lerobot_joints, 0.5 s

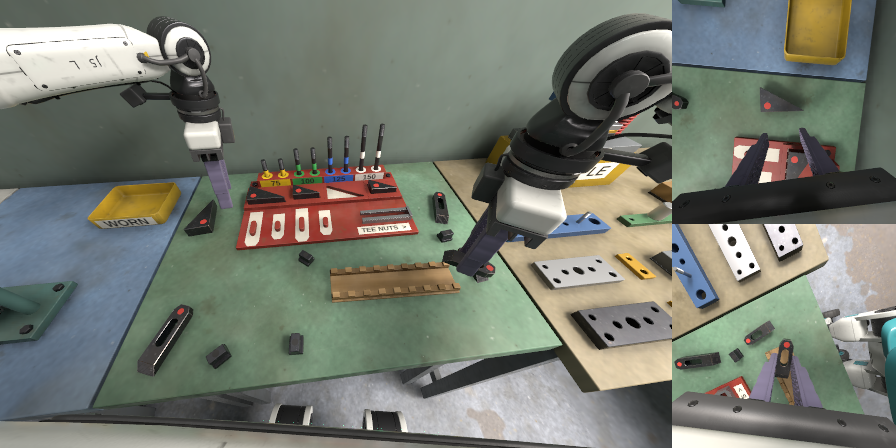R joints 128 49 -115 122 -66 83 1, 360 -200 86, -1 -1 -100, -91 42 1, 25. L joints 110 39 -108 82 -77 93 -27, 522 271 69, -4 11 -99, 92 39 0, 56. Torso joints 276. Base. Head 3 48. Camera 149 4 394, 67 3 -74, 5 -100 0
{"right_j1.pos": 128.2, "right_j2.pos": 49.0, "right_j3.pos": -114.8, "right_j4.pos": 122.3, "right_j5.pos": -66.3, "right_j6.pos": 82.8, "right_j7.pos": 1.0, "right_grip.pos": 19, "left_j1.pos": 110.2, "left_j2.pos": 38.9, "left_j3.pos": -107.7, "left_j4.pos": 81.6, "left_j5.pos": -77.0, "left_j6.pos": 93.5, "left_j7.pos": -27.0, "left_grip.pos": 44, "t1.pos": 276.2, "forward.pos": 0.0, "left.pos": 0.0, "turn_left.pos": 0.0, "pan.pos": 2.9, "tilt.pos": 47.9}

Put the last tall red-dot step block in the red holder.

{"right_j1.pos": 123.6, "right_j2.pos": 22.4, "right_j3.pos": -114.2, "right_j4.pos": 99.6, "right_j5.pos": -60.4, "right_j6.pos": 76.8, "right_j7.pos": 29.3, "right_grip.pos": 0, "left_j1.pos": 113.5, "left_j2.pos": 54.5, "left_j3.pos": -109.9, "left_j4.pos": 94.7, "left_j5.pos": -76.6, "left_j6.pos": 89.4, "left_j7.pos": 18.0, "left_grip.pos": 50, "t1.pos": 276.9, "forward.pos": 0.0, "left.pos": 0.0, "turn_left.pos": 0.0, "pan.pos": 2.8, "tilt.pos": 47.9}
